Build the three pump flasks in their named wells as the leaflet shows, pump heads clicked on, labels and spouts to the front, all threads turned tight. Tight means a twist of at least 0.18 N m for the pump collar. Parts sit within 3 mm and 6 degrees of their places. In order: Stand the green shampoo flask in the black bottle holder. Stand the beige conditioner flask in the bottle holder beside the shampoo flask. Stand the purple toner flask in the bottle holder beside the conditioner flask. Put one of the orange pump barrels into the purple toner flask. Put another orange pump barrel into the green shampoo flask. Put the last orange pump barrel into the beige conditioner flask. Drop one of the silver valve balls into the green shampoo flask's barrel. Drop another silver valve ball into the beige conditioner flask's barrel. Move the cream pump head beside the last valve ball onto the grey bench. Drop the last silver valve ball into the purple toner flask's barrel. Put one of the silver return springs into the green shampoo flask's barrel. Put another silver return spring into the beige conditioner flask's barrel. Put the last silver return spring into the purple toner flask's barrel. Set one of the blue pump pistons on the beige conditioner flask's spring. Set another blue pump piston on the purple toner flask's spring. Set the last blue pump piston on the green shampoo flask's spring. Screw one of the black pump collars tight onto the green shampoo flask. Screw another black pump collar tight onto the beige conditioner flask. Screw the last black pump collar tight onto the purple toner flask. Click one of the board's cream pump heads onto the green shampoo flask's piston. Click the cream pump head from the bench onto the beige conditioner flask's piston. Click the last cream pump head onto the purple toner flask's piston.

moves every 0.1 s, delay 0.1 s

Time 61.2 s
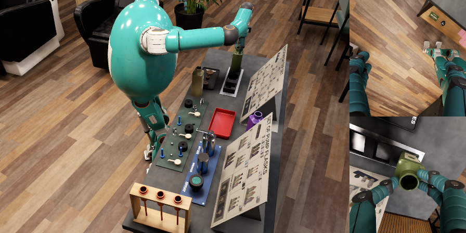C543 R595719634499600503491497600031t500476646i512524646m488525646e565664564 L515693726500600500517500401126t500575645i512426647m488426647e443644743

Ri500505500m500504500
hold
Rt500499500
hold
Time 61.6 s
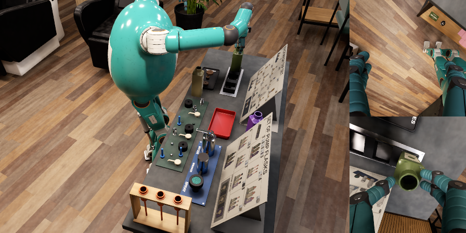C543 R595719634499600503491497600044t500469646i512530646m488530646e565664564 L515693726500600500517500401126t500575645i512426647m488426647e443644743

hold
R500490500t500498500i500502500m500502500
R498481499500499500500
R493481496500494499500m500502500
R487488492500486500500
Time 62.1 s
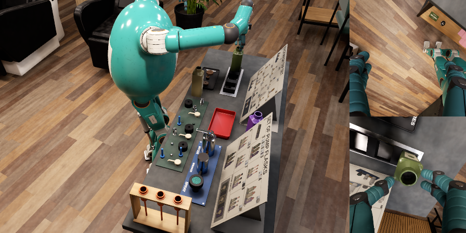C543 R595714633499600503489497599047t500467646i512531646m488531646e565662564 L515693726500600500517500401126t500575645i512426647m488426647e443644743

R479493487500475500500
R472496483500465500500
R467498481500460501500
R466499480499459501500
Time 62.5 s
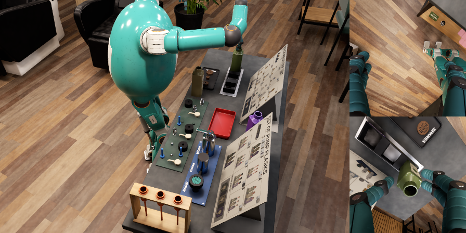C543 R584711627499600503448497585048t500467646i512531646m488532646e565660555 L515693726500600500517500401126t500575645i512426647m488426647e443644743

R466499480499459501500
R466498481500458501500
R466498481500458501500
R466499480499458500500
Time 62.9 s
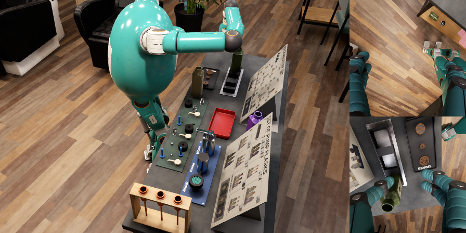C543 R567710617498600501405497530048t500467646i512531646m488532646e565660542 L515693726500600500517500401126t500575645i512426647m488426647e443644743

R466499480499458500500
R466498481500459501500
R466498481500459501500
R467498481499459501500
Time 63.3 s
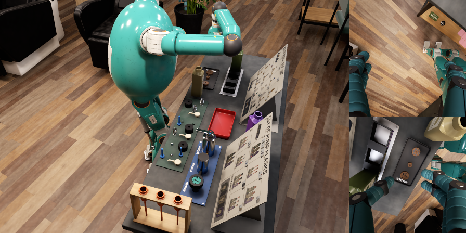C543 R552710608498600500406498467048t500467646i512531646m488532646e564661534 L515693726500600500517500401126t500575645i512426647m488426647e443644743

R471499483499464500500
R477499487500472500500
R487499493500484501500
R496500498
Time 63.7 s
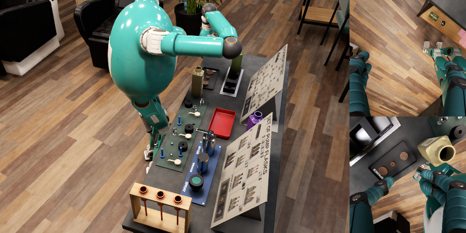C543 R542709602499600499428498431048t500467646i512531646m488532646e563661531 L515693726500600500517500401126t500575645i512426647m488426647e443644743

hold
hold
hold
B497495501
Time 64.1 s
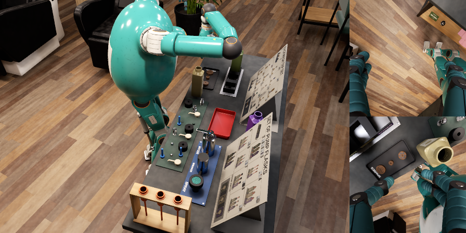C543 R542709602498600499428498431048t500467646i512531646m488532646e563661531 L515693726500600500517500401126t500575645i512426647m488426647e443644743

B492487502
B487479502
B484474503
B483472503
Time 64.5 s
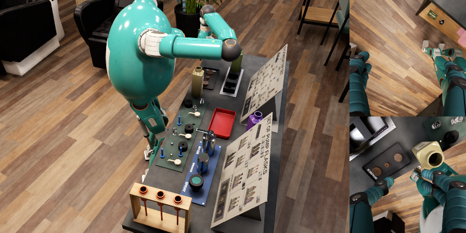C543 R539709593498600498429497430048t500467646i512531646m488532646e560661523 L511693717500600500517500402126t500575645i512426647m488426647e439644734

B485475503
B488480502
B492487502
hold
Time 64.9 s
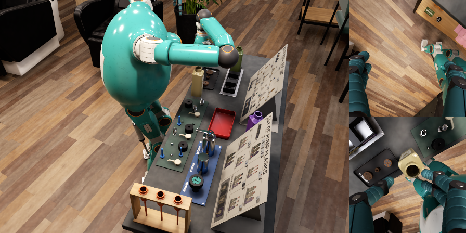C543 R535709583498600499429498430048t500467646i512531646m488532646e557661513 L506693707500600500518500402126t500575645i512426647m488426647e434644724

hold
hold
hold
hold
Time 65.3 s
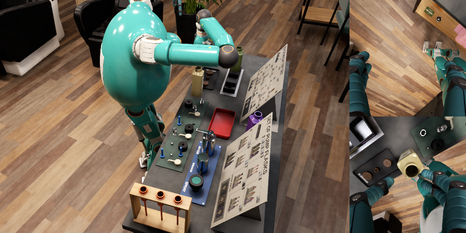C543 R535710584498600498429497430048t500467646i512531646m488532646e557661513 L507693708500600500518500402126t500575645i512426647m488426647e434644724

hold
hold
hold
R499507499
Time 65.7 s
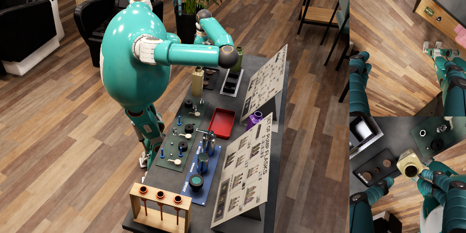C543 R535709584498600498429498430048t500467646i512531646m488532646e557661514 L506693708500600500518500402126t500575645i512426647m488426647e434644724

R498514497
R498519496
R499521497
R499518498
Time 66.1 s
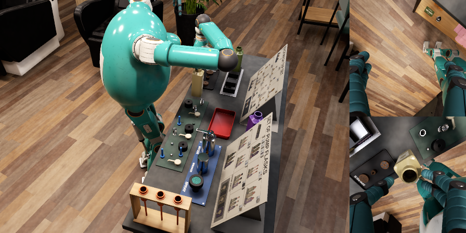C543 R534717583498600498429498430048t500467646i512531646m488532646e556666512 L506693707500600500518500402126t500575645i512426647m488426647e434644724

R499512499
R500506500
hold
hold
